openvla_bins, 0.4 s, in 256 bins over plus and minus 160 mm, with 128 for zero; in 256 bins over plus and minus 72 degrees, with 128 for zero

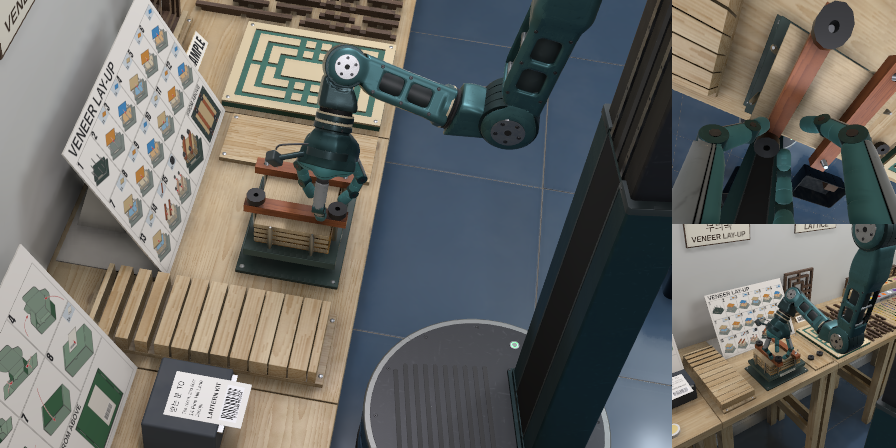R -18 -38 1839, -7 66 75, 22 -72 66, 43, tips 0 -28 152, 26 15 152, -26 15 152. Base. Camera 1487, 7 -66 -75

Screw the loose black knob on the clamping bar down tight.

146 135 124 131 107 103 65 128 130 128 125 126 128 128 128 128 128 128 128
